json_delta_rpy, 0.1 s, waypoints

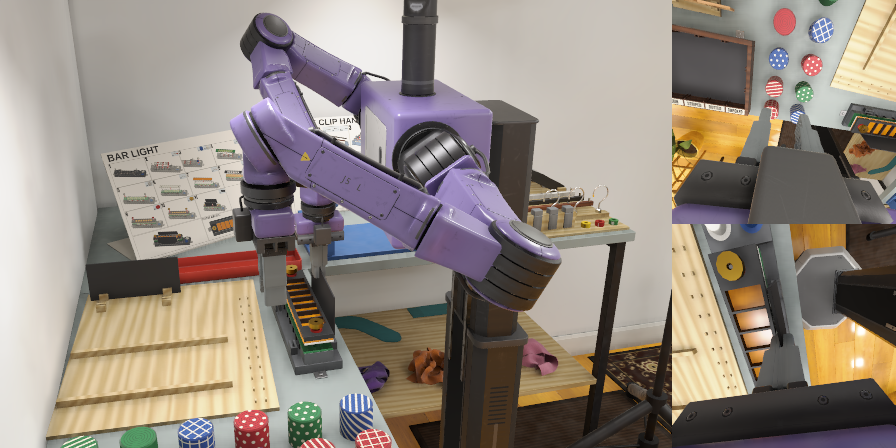R 239 -31 947, 1 -5 -100, -99 -11 0, 2. L 350 420 1132, 0 0 -100, 10 -99 0, 32. Base. Camera 378 1251 1540, -13 -93 -36, -99 14 -1

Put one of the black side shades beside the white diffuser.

{"right": {"position": {"x": 0.0, "y": 0.0, "z": -4.0}, "grip": 0.00}, "left": {"position": {"x": 0.7, "y": -0.3, "z": -0.4}, "rotation": {"roll": 0.2, "pitch": 0.3, "yaw": -0.1}}, "base": {"forward": 0.0, "left": 0.0, "turn_left": 0.1}}
